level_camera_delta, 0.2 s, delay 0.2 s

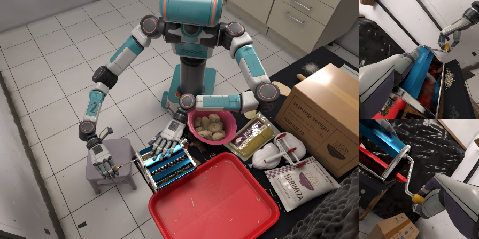R -266 958 383, 42 71 -57, 37 -71 -60, 10, tips 15 34 122, 21 59 122, 4 59 123, -12 60 120, -28 62 108. L -62 915 468, -20 88 -43, 44 47 76, 26, tips 55 -104 74, 27 -140 92, 5 -150 97, -18 -141 93, -39 -120 81. Camera 976, 0 83 56, 100 0 0

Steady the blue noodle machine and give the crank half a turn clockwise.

R500502498500500500509t500495499i500508501m500508500r500508500l500508500 L504531501513499498485t500500500i500500500m503528522r501501502l496513512
